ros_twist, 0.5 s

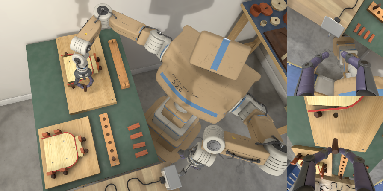R 370 -494 153, 23 12 -97, -84 53 -13, 12, tips 0 -15 145, 0 14 146. L 360 189 333, 0 0 -100, 0 -100 0, 32, tips 0 24 146, 0 -24 147. Base. Camera 604 61 1327, -33 -21 -92, -65 76 6

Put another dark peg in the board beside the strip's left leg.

right_twist: {linear: {x: -0.054, y: -0.124, z: -0.046}, angular: {x: -0.02, y: -0.05, z: 0.01}}
right_gripper: {position: 0.000}
right_thumb: {thumb_x: 0.000, thumb_y: 0.000, thumb_z: 0.000}
right_index: {index_x: 0.000, index_y: 0.000, index_z: 0.000}
left_twist: {linear: {x: 0.000, y: 0.000, z: 0.000}, angular: {x: 0.00, y: 0.00, z: 0.00}}
left_gripper: {position: 0.032}
left_thumb: {thumb_x: 0.000, thumb_y: 0.000, thumb_z: 0.000}
left_index: {index_x: 0.000, index_y: 0.000, index_z: 0.000}
cmd_vel: {linear: {x: 0.000, y: 0.000}, angular: {z: 0.000}}
